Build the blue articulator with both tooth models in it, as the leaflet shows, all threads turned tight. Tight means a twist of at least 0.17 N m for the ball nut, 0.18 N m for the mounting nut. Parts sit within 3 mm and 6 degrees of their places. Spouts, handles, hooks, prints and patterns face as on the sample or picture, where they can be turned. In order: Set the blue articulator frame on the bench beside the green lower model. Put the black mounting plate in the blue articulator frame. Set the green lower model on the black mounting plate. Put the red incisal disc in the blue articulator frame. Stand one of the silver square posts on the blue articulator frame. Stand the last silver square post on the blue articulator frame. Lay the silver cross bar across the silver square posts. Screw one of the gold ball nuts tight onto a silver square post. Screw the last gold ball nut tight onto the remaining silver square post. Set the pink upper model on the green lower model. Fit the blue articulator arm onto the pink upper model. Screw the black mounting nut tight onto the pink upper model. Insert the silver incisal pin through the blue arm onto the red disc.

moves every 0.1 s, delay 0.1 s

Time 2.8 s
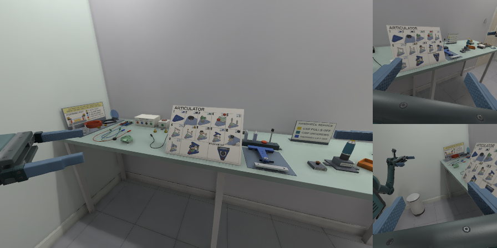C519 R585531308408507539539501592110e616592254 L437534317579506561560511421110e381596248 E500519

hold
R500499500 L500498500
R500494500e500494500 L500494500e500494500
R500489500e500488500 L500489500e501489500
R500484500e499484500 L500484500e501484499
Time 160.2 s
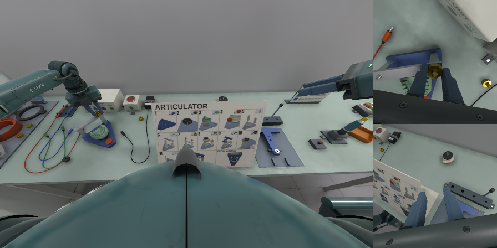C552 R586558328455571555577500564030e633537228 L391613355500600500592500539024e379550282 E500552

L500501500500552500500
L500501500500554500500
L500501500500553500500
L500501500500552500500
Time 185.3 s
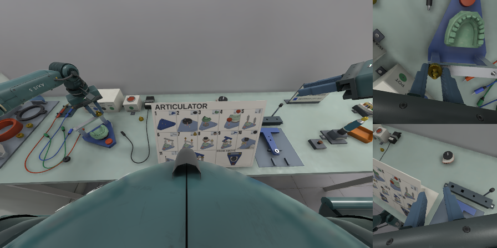C552 R586558328455570555577500564030e632537229 L390613356500600500425500434023e378548283 E500552

L500509500
hold
hold
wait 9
L500505500499497500500
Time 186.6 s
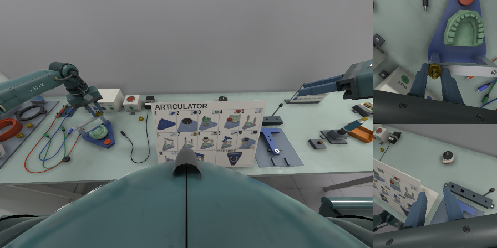C552 R586558328455570555577500564030e632537229 L390613356500600501421500439023e378548282 E500552

L500501500499495500513
L500501500500496500500
L500500500500498500500
hold
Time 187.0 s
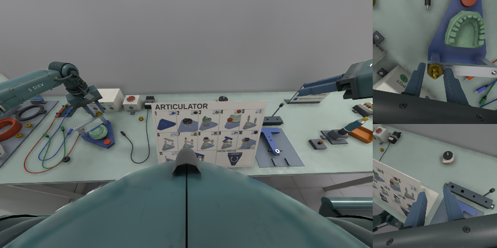C552 R586558328455571555577500564030e633537228 L390613355500600500424500435036e378548282 E500552

hold
hold
L500496500
L500491499
L500485500
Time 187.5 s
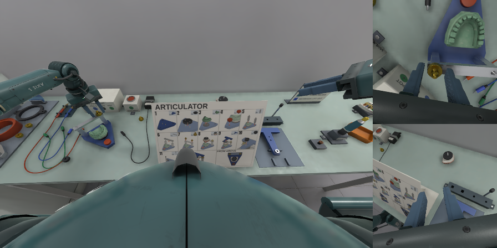C552 R586558328455571555577500564030e633537228 L391612355500600500424500435036e378547282 E500552

L501482500
L505482501500498500500
L508487502500495500500
L513491503501489500500
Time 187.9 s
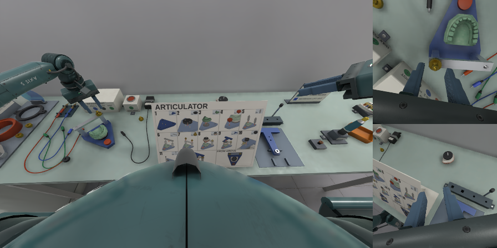C552 R586558328455571555577500564030e633537228 L392605355500600500426500433036e378545282 E500552

L516494504501484500504
L518497504500481500500
L519501504500481500500
L519504504500481500500
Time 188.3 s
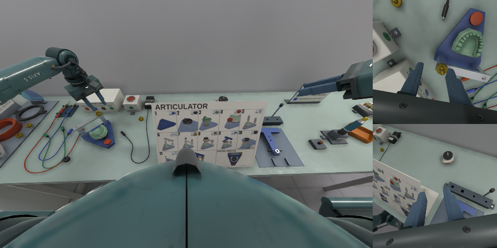C552 R586558328455571555577500564030e633537228 L399603357500600501444501417040e380545284 E500552

L518505504500481499500
L518505504500481499500
L518507504500481500500
L518508504500482500500
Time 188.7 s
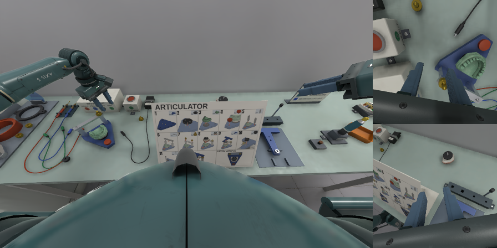C552 R586558328455571555577500564030e633537228 L407605359501600501469501405040e383546288 E500552

L517508504500481500500
L517508504500481500500
L517508504500481500500
L517509504500481500500
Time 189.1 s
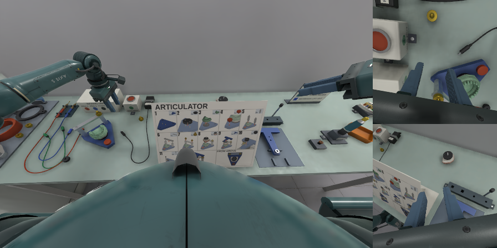C552 R586558328455571555577500564030e633537228 L415608360500600500497500400040e387549291 E500552

L517509504500481500500
L516510503500481500500
L517510503500481499500
L516510504500482499500
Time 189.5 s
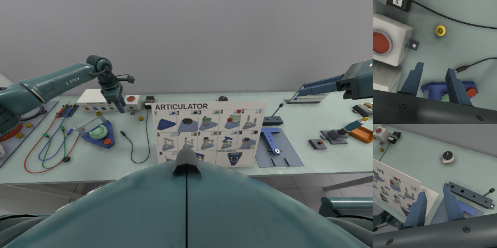C552 R586558328455571555577500564030e633537228 L422612362500600500526500403040e390551294 E500552

L516509504500482500500
L516510504500481500500
L516511503500481500500
L515510503500482500500
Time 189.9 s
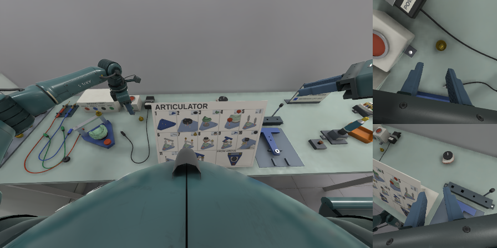C552 R586558328455571555577500564030e633537228 L429617364501600500552500415040e395554297 E500552

L514509503500483500500
L511507503500487500500
L507505502500492500500
hold
